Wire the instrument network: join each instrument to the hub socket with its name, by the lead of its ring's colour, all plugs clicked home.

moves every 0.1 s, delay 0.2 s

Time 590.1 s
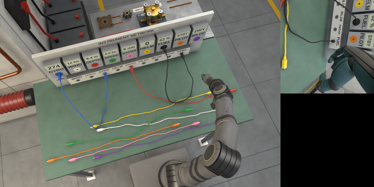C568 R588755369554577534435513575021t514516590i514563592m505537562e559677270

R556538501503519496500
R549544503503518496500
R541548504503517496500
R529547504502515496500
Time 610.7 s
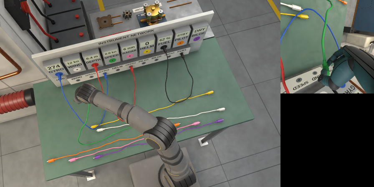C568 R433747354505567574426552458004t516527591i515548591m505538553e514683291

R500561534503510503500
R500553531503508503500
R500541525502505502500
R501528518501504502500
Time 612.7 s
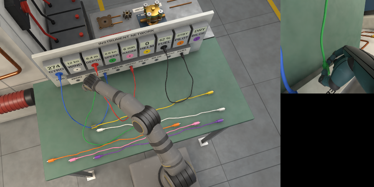C568 R435775379520571567418550471004t514527590i516548592m505538553e503705308

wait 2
R499500501
R498500502
R498500504
R498501505
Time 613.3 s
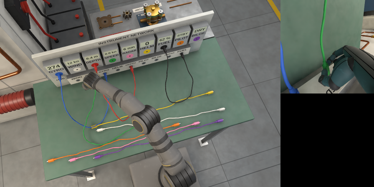C568 R435775380520572567419550470004t514527590i516548592m505538553e503707309

R499501505
R500501504
R500500504
R500501503t501512495i501489494
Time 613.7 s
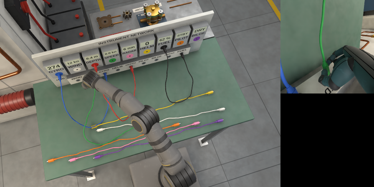C568 R435775381520572567419550470004t515527590i516548592m505538553e502709309

Rt501513494i502487492
Rt501515493i502486491
Rt501517491i502485490
Rt502518490i504484489
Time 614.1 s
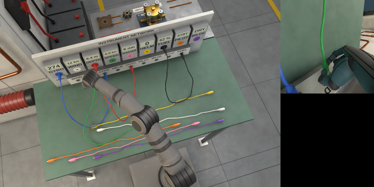C568 R434775381520572567419550470004t515526591i517547592m505538553e502709310

R501500503t503524484i505479483
R502500506t503526482i506478481
R502500508t503527481i506477480
R501500509
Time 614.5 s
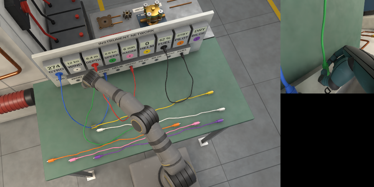C568 R434775382520572567419550470004t516526591i515547592m505538553e502710310

R501500511
R501499512
R502499512
R503499512501501500500
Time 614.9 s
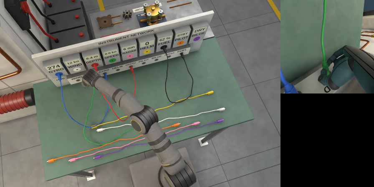C568 R434775383520572566419550470003t516527591i516548592m505538553e501711310

hold
R503499512
hold
hold
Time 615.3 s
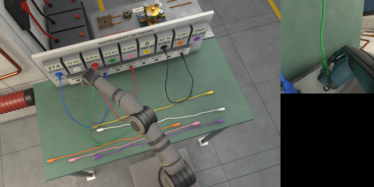C568 R434775384520572566419550470003t518528591i516548592m505538553e501713311

hold
R504500507t500520487i504480486
R505500505t499507496i501492496
R506500503t500499500i500500501
R506500502t500498500i500501500
